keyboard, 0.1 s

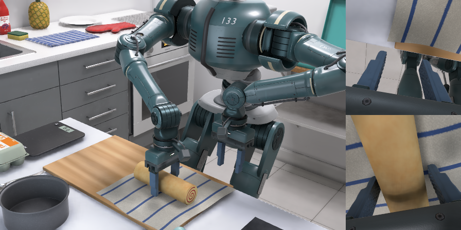R -5 662 1040, 0 100 0, -66 0 -75, 70. L 176 615 1082, -1 100 0, -76 0 65, 50. Base. Camera 692, 1 40 92, 100 -3 0

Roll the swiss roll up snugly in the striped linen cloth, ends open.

R> r21 L> f1
